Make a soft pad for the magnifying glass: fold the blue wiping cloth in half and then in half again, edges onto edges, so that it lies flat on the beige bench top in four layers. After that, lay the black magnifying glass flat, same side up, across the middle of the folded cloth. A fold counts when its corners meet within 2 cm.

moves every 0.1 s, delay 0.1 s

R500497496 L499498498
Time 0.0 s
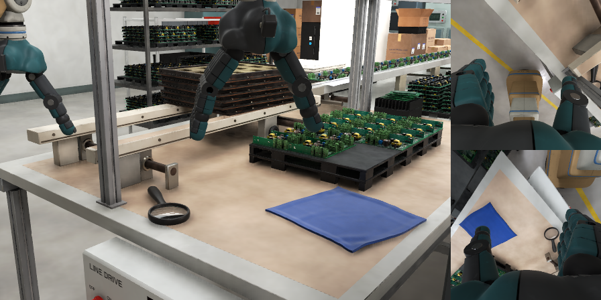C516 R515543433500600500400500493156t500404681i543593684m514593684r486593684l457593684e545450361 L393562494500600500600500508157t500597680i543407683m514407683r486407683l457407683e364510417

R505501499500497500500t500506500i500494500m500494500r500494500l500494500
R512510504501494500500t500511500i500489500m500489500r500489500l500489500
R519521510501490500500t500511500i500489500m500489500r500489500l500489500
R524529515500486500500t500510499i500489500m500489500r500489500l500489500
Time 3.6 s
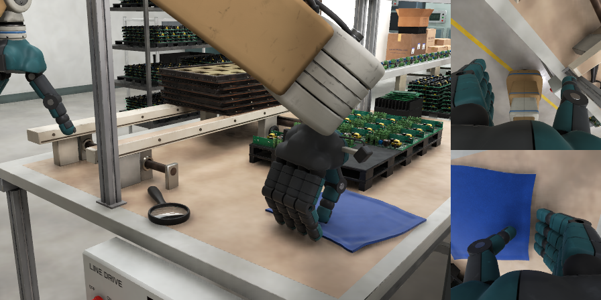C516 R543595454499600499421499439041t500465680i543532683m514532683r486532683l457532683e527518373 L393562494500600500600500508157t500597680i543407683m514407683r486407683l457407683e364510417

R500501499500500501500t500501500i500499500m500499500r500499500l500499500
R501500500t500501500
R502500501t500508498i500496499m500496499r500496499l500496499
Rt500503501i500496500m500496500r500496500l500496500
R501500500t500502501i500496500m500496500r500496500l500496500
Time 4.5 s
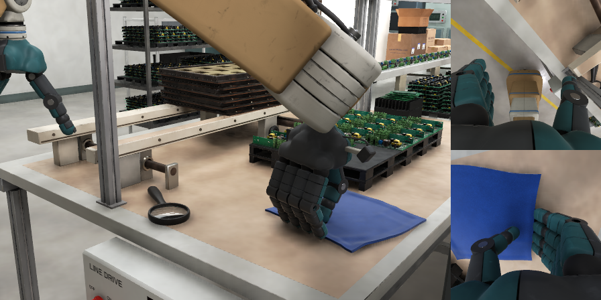C516 R545595455499600499421498439026t500473679i543525683m514525683r486525683l457525683e526518375 L393562494500600500600500508157t500597680i543407683m514407683r486407683l457407683e364509417

R502501500i500495500m500495500r500495500l500495500
R501501500t500502501i500495500m500495500r500495500l500495500
R501501500t500502501i500495500m500495500r500495500l500495500
R501501500t500502501i500495500m500495500r500495500l500495500
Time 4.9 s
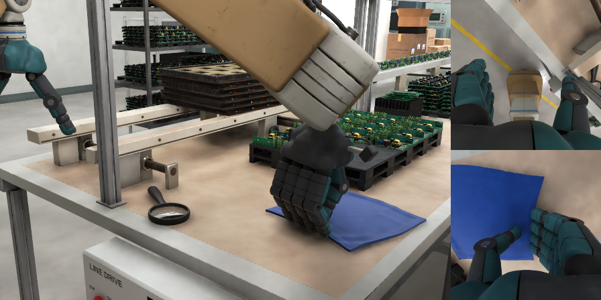C516 R546595456499600499421499439015t500478679i543519683m514519683r486519683l457519683e526517377 L393562495500600500600500508157t500597680i543407683m514407683r486407683l457407683e364509417

R501501500t500502501i500495500m500495500r500495500l500495500
R501501500t500502501i500495500m500495500r500495500l500495500
R501501500i500495500m500495500r500495500l500495500
Rt500501502i500495500m500495500r500495500l500495500
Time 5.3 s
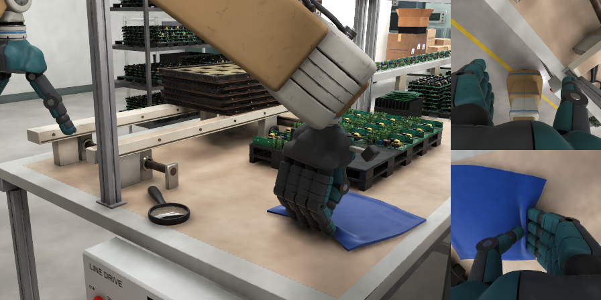C516 R547596457499600499421498439004t500483679i543513683m514513683r486513683l457513683e526517378 L393562495500600500600500508157t500597680i543407683m514407683r486407683l457407683e364509417

Rt500501502i500495500m500495500r500495500l500495500
Rt500501502i500495500m500495500r500495500l500495500
R499500498t500502501i500495500m500495500r500495500l500495500
R499496498t500498501i500494500m500494500r500494500l500494500
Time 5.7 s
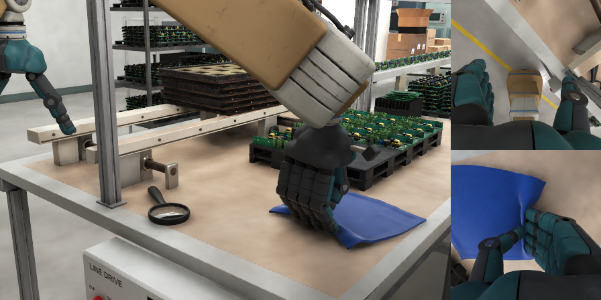C516 R547595457499600499421499439000t500485680i543509684m514509684r486509684l457509684e526517378 L393562494500600500600500508157t500597680i543407683m514407683r486407683l457407683e364509417

R497491497t500506498i500496498m500496498r500496498l500496498
R493489493t500515494i500492496m500492496r500492496l500492496
R488490489t500523489i500489494m500489494r500489494l500489494
R483493485i500489495m500489495r500489495l500489495
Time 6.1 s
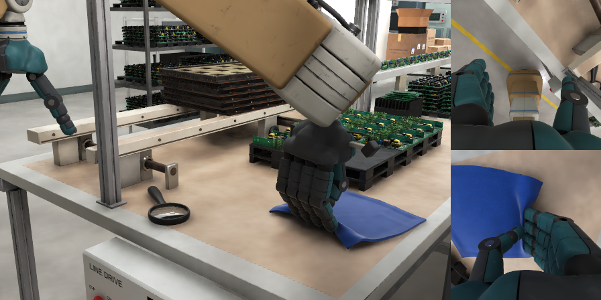C516 R545593455499600499421498439000t500485680i543507684m514507684r486507684l457507684e528516374 L393562495500600500600500508157t500597680i543407683m514407683r486407683l457407683e364510417

R480495484
R481497485
R481497485
R481497485
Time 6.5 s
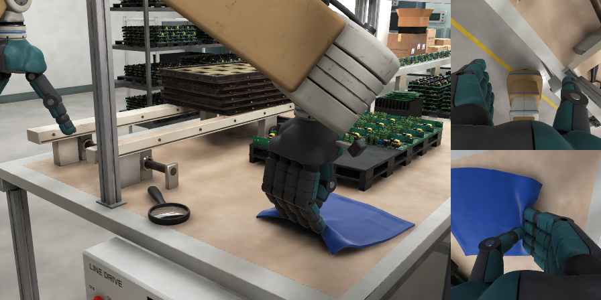C516 R538592450499600499421499439000t500485680i543507684m514507684r486507684l457507684e529517367 L393562494500600500600500508157t500597680i543407683m514407683r486407683l457407683e364510417

R481497484
R483497486
R486497489
R492498494
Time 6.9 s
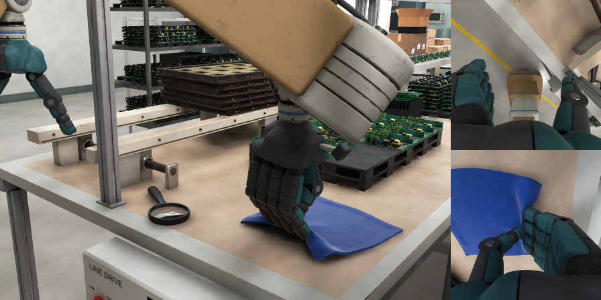C516 R530591444499600499421499439000t500485680i543507684m514507684r486507684l457507684e530517361 L393562494500600500600500508157t500597680i543407683m514407683r486407683l457407683e364509417

hold
hold
hold
hold
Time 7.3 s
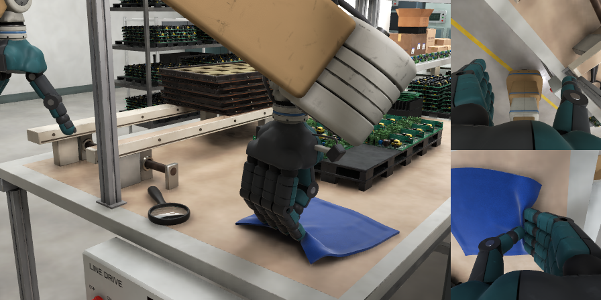C516 R529591444499600499421498439000t500485680i543507684m514507684r486507684l457507684e530518361 L393562495500600500600500508157t500597680i543407683m514407683r486407683l457407683e364509417

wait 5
R500497499
R506493504501500499500
R513489510502500498500
R518486514502500497500
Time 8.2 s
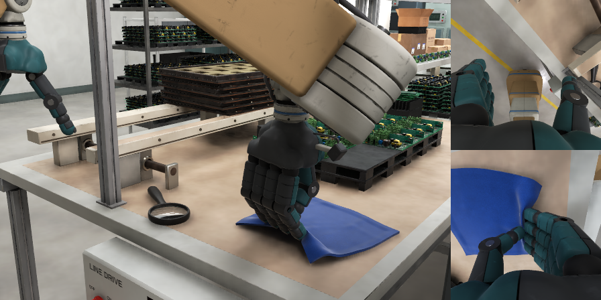C516 R531590445499600500421499439000t500485680i543507684m514507684r486507684l457507684e531516362 L393562494500600500600500508157t500597680i543407683m514407683r486407683l457407683e364510417

R520486516503500496500
R522487517503501496500
R523490517503501496500
R523496517503500496500
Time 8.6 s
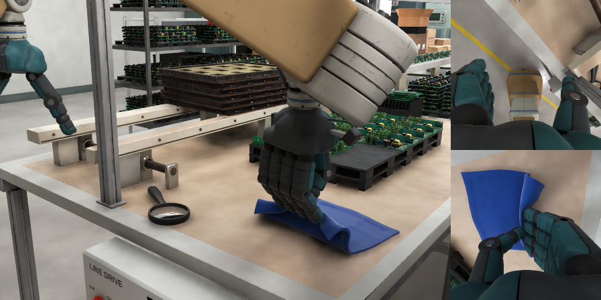C516 R542585454505600503420506440000t500485680i543507684m514507684r486507684l457507684e532513368 L393562495500600500600500508157t500597680i543407683m514407683r486407683l457407683e364510417

R522501517503500496500
R518504515503500497500
R514505511502501497500
R511504508
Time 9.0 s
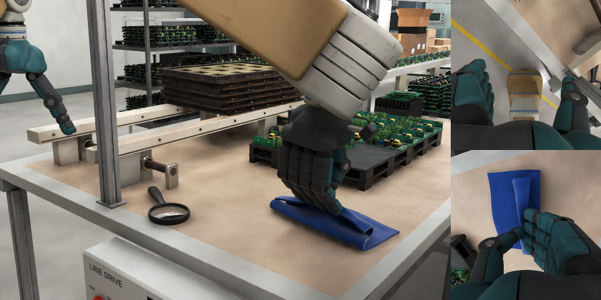C516 R550587460508600506421510440000t500485680i543507684m514507684r486507684l457507684e529514374 L393562495500600500600500508157t500597680i543407683m514407683r486407683l457407683e364510417

R509503507
R505502503501500499500
hold
hold
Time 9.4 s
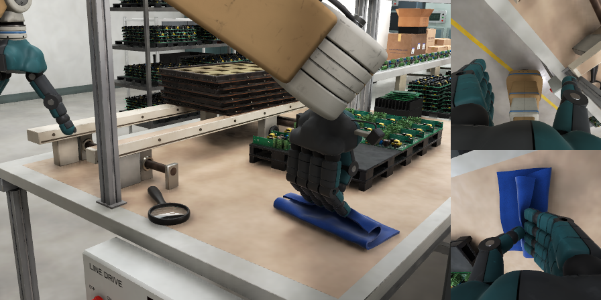C516 R553589463509599507420511441000t500485680i543507684m514507684r486507684l457507684e528515377 L393562495500600500600500508157t500597680i543407683m514407683r486407683l457407683e364510417

hold
hold
hold
hold
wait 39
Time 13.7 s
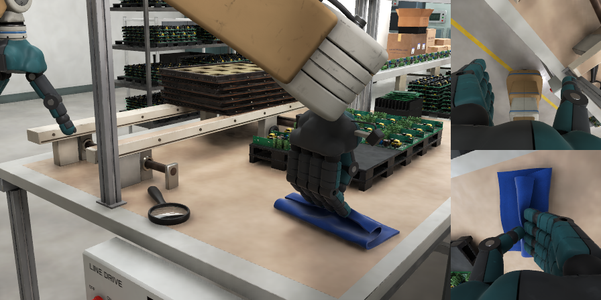C516 R553589463509599507420512441000t500485680i543507684m514507684r486507684l457507684e528515376 L393562495500600500600500508157t500597680i543407683m514407683r486407683l457407683e364510417

hold
hold
hold
hold
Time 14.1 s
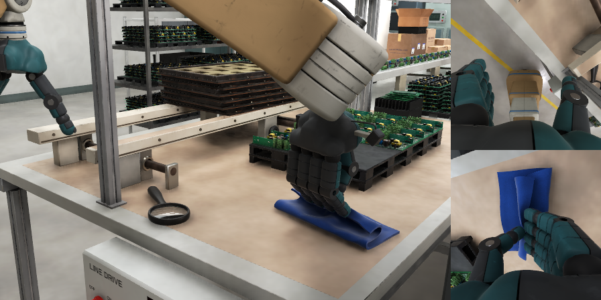C516 R553589463509599507420512441000t500485680i543507684m514507684r486507684l457507684e528515376 L393562495500600500600500508157t500597680i543407683m514407683r486407683l457407683e364510417

hold
R498497501
R497497502
R499497502t500516493i500494497m500494497r500494497l500495497
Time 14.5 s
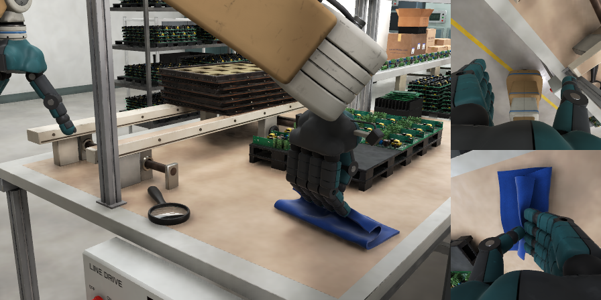C516 R553589464509599507420512441000t500485680i543507684m514507684r486507684l457507684e528515377 L393562495500600500600500508157t500597680i543407683m514407683r486407683l457407683e364510417

R501498501t500507498i500501499m500501499r500501499l500501499
R503497502t500495501i500510500m500510500r500510500l500511500
R505497504t500499501i500505500m500505500r500505500l500505500
R510497507t500492501i500508500m500510500r500510500l500508500
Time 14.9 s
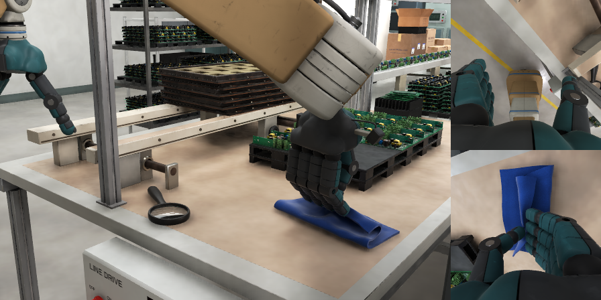C516 R555589465509599507420512441004t500484680i543514684m514514684r486514684l457514684e527514379 L393562495500600500600500508157t500597680i543407683m514407683r486407683l457407683e364510417

R514498509t500497500i500502500m500503500r500503500l500502500
R516498511t500492500i500507500m500507500r500507500l500507500
R516498512t500498500i500501500m500501500r500501500l500501500
R515497511501500499500t500493500i500506500m500506500r500506500l500506500
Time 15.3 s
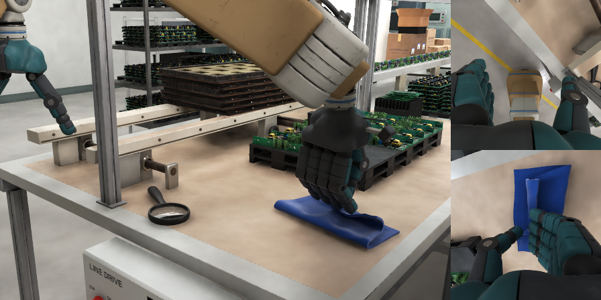C516 R561589470509599507420511441015t500478680i543519684m514519684r486519684l457519684e525512388 L393562495500600500600500508157t500597680i543407683m514407683r486407683l457407683e364510417

R513497508t500492500i500508500m500508500r500508500l500508500
R509502504
R504507502
R501506500
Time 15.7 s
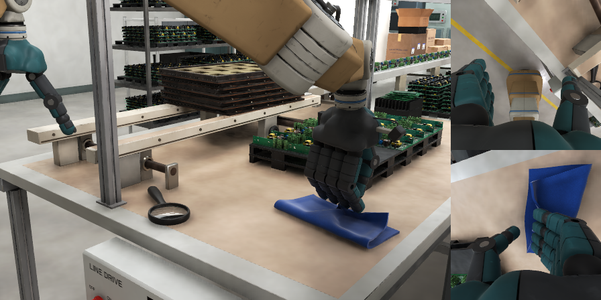C516 R566592473509599507420511440029t500471681i543526684m514526684r486526684l457526684e522510395 L393562495500600500600500508157t500597680i543407683m514407683r486407683l457407683e364510417

R499499499t500498500i500501500m500501500r500501500l500501500
R498491497t500497500i500503500m500503500r500502500l500502500
R499484497i500502500m500502500
R500480498
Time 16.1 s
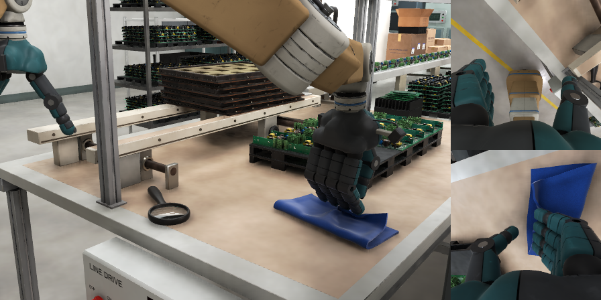C516 R566588473510599507421512440033t500469681i543528684m514528684r486528684l457528684e523510394 L393562495500600500600500508157t500597680i543407683m514407683r486407683l457407683e364510417

R499479499
R499481499
R499485499
R499490498
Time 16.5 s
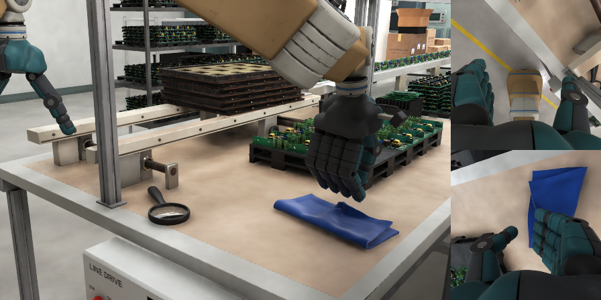C516 R566583474510599507420512441034t500468681i543528684m514528684r486528684l457528684e525508392 L393562495500600500600500508157t500597680i543407683m514407683r486407683l457407683e364510417

R499495498
hold
hold
hold
hold
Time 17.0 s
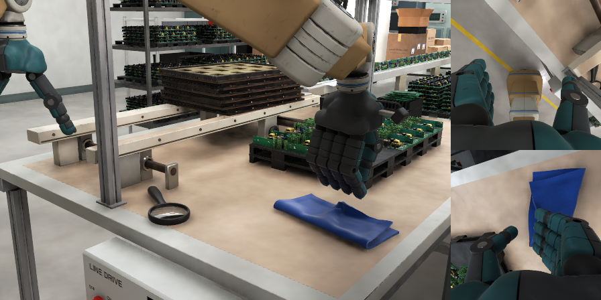C516 R566582474509599507420512441034t500468681i543528684m514528684r486528684l457528684e525508392 L393562495500600500600500508157t500597680i543407683m514407683r486407683l457407683e364510417

R498497498
hold
R498497497
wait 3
R498497497499493500500t500495500i500505500m500505500r500505500l500505500
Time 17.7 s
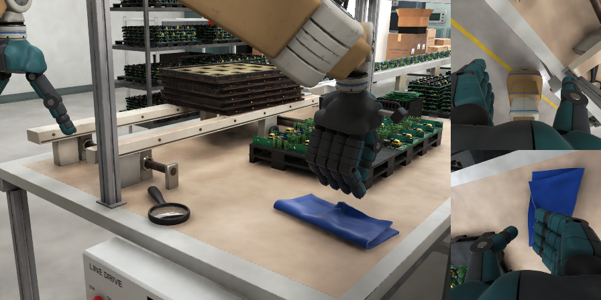C516 R566582474509599507420512441034t500468681i543528684m514528684r486528684l457528684e526508392 L393562495500600500600500508157t500597680i543407683m514407683r486407683l457407683e364510417

R497497496498485499500t500490500i500510500m500510500r500510500l500510500
R497498496498482499500t500485500i500515500m500515500r500515500l500515500
R497498496497482500500
R497498496497482500500
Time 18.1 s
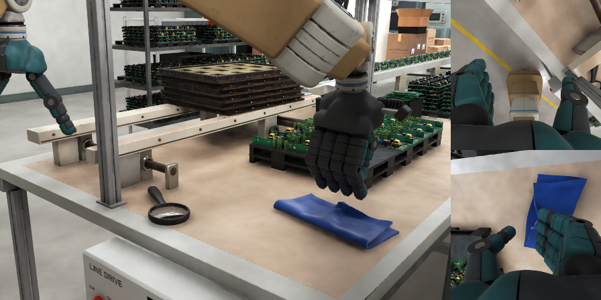C516 R566582473508599506435510425055t500459681i543540684m514540684r486540684l457540684e525507392 L393562495500600500600500508157t500597680i543407683m514407683r486407683l457407683e364510417

R497497496498482500500
R497497495498482499500
R497497495498483499500
R497498496498483500500
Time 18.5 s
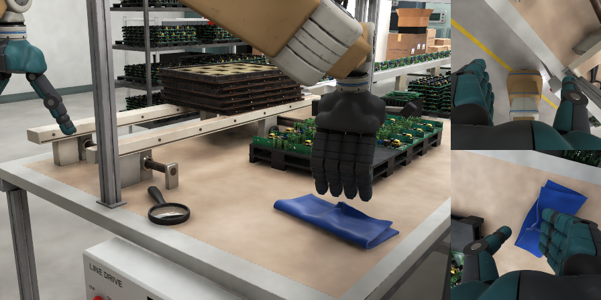C516 R565582472507600504458507410064t500454681i543544684m514544684r486544684l457544684e526508392 L393562495500600500600500508157t500597680i543407683m514407683r486407683l457407683e364510417

R497498496497482500500
R497498496497482500500
R497498496498482500500
R497497495498483500500
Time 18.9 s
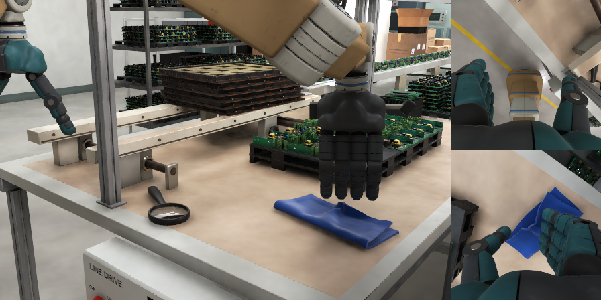C516 R564582471506600502484503401065t500453681i543544684m514544684r486544684l457544684e525507393 L393562495500600500600500508157t500597680i543407683m514407683r486407683l457407683e364510417

R497497495498483500500
R497497496498482500500
R497498496498482501500
R497498496499483501500
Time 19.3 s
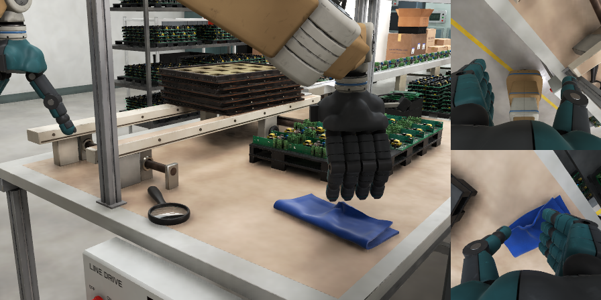C516 R563583469504600500514499401065t500453681i543544684m514544684r486544684l457544684e525507394 L393562495500600500600500508157t500597680i543407683m514407683r486407683l457407683e364510417

R497498495499483500500
R498498495498482500500
R497497496498482501500
R496498496498482501500
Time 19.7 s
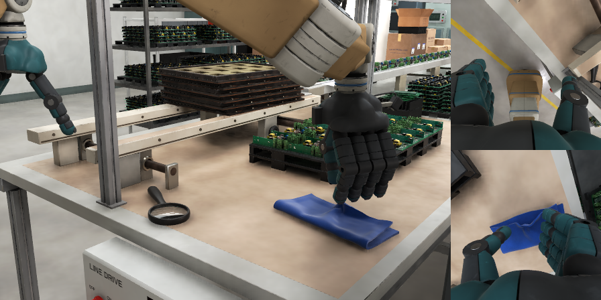C516 R562583468503600498540497409065t500453681i543544684m514544684r486544684l457544684e525507394 L393562495500600500600500508157t500597680i543407683m514407683r486407683l457407683e364510417

R497500495498483500500
R498507496499486500500
R498514497499491500500
R498517497499495500500
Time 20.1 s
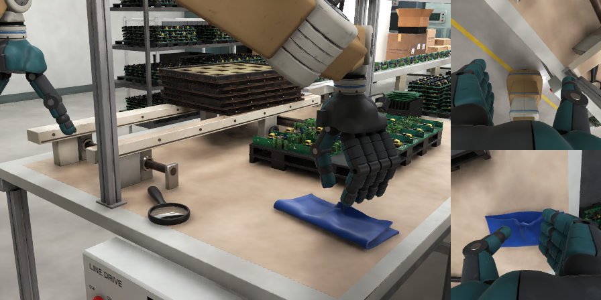C516 R562587467503600496559495419065t500453681i543544684m514544684r486544684l457544684e523509395 L393562495500600500600500508157t500597680i543407683m514407683r486407683l457407683e364510417

R498514498
R498510498
R498507498501501500500
R498503497
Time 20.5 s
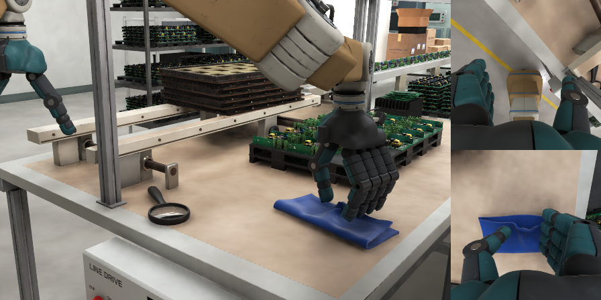C516 R562593468503600496560495420065t500453681i543544684m514544684r486544684l457544684e521510397 L393562495500600500600500508157t500597680i543407683m514407683r486407683l457407683e364510417

hold
hold
Rt500497500i500502500m500502500r500502500l500502500
R498497499500501499500
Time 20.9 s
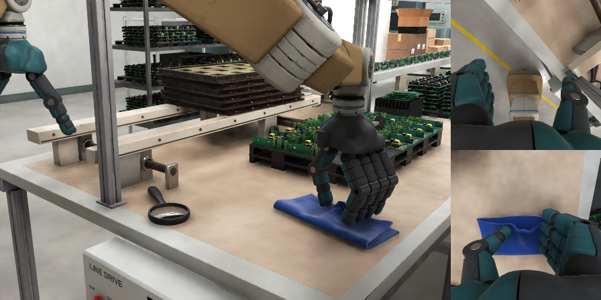C516 R562593467503600496560495420066t500453681i543545684m514545684r486545684l457545684e521510397 L393562495500600500600500508157t500597680i543407683m514407683r486407683l457407683e364510417

Rt500494500i500504500m500504500r500504500l500504500
R498497500500501500500i500502500m500502500r500502500l500502500
R498497499500501500500t500492499i500505500m500505500r500505500l500505500
R498497499500501500500t500494499i500502500m500502500r500502500l500502500
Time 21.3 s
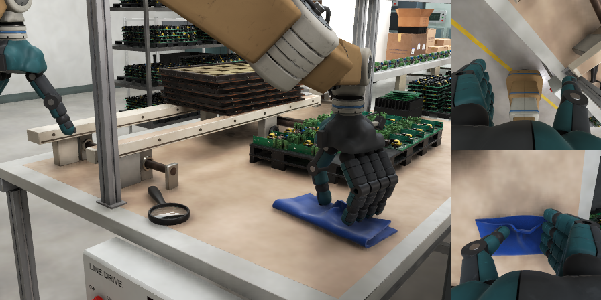C516 R562593468503600496559495419073t500448680i543548684m514548684r486548684l457548684e520510399 L393562495500600500600500508157t500597680i543407683m514407683r486407683l457407683e364510417

R498497499t500492499i500505500m500505500r500505500l500505500
R498497499500501499500t500493500
hold
Rt500498500
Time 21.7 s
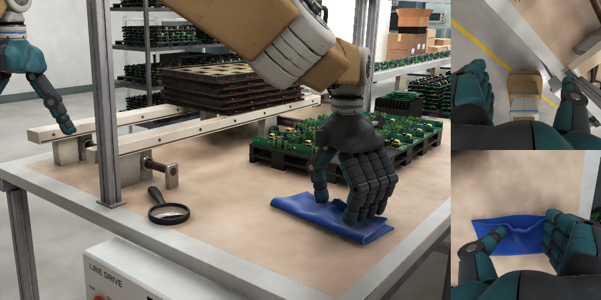C516 R562594469503600496558494419085t500441680i543552684m514552684r486552684l457552684e519509399 L393562495500600500600500508157t500597680i543407683m514407683r486407683l457407683e364510417

hold
Rt500501500
hold
R498498497502500502500
R498498497504500503500t500504501i500498500m500498500r500498500l500498500
R499498496t500507500i500497500m500497500r500497500l500497500
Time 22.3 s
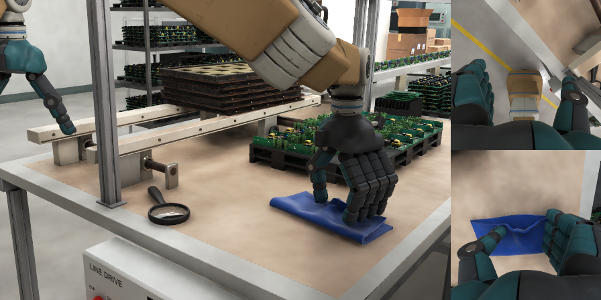C516 R561594469501600497558497418085t500441680i543552684m514552684r486552684l457552684e521510398 L393562495500600500600500508157t500597680i543407683m514407683r486407683l457407683e364510417

Rt500507500
R498497498501500500500i500497500m500497500r500497500l500497500
hold
Ri500497500m500497500r500497500l500497500
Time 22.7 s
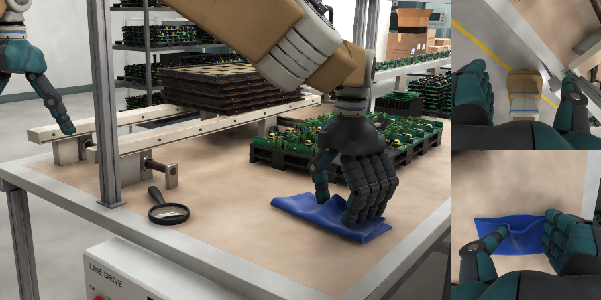C516 R562594469500600500558499418075t500448680i543549684m514549684r486549684l457549684e521510397 L393562495500600500600500508157t500597680i543407683m514407683r486407683l457407683e364510417

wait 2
Rt500500501i500500499m500500499r500500499l500500499
R498498497t500501500
Rt500495500i500507500m500507500r500507500l500507500
Rt500499500i500502500m500502500r500502500l500502500
R498497498t500494500i500506500m500506500r500506500l500506500
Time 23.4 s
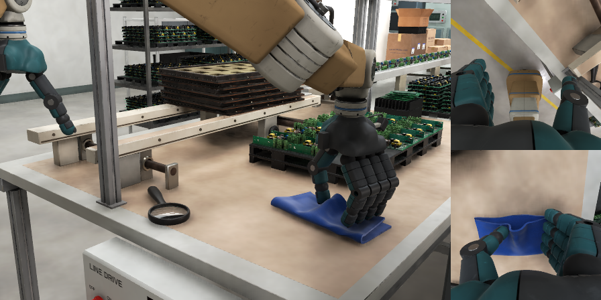C516 R562594469500600500558499418079t500446680i543551683m514551683r486551683l457551683e521510397 L393562495500600500600500508157t500597680i543407683m514407683r486407683l457407683e364510417

Rt500497500i500501500m500501500r500501500l500501500
R497497499t500491500i500506500m500506500r500506500l500506500
R497497500500501500500t500489499i500509500m500509500r500509500l500509500
Rt500488499
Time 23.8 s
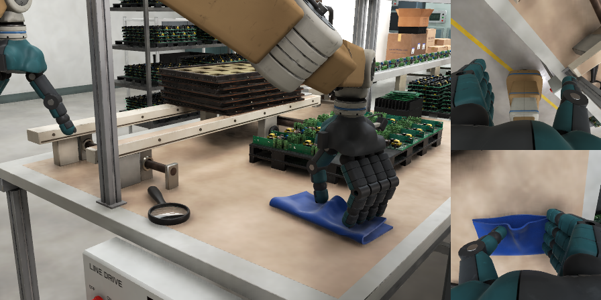C516 R561594469500600499558499418090t500440680i543556683m514556683r486556683l457556683e521510398 L393562495500600500600500508157t500597680i543407683m514407683r486407683l457407683e364510417

Rt500490499
Rt500493500
hold
Rt500500501
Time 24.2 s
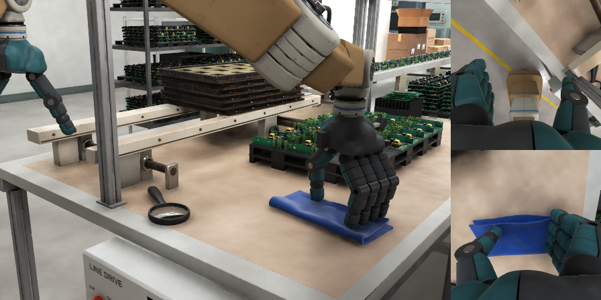C516 R561594469500600499557499418103t500431680i543561683m514561683r486561683l457561683e520510398 L393562495500600500600500508157t500597680i543407683m514407683r486407683l457407683e364510417

Rt500503500
R498495498t500504500
R498489498
R500483495t500505500i500494500m500494500r500494500l500494500
R503479491t500509500i500489500m500489500r500489500l500489500
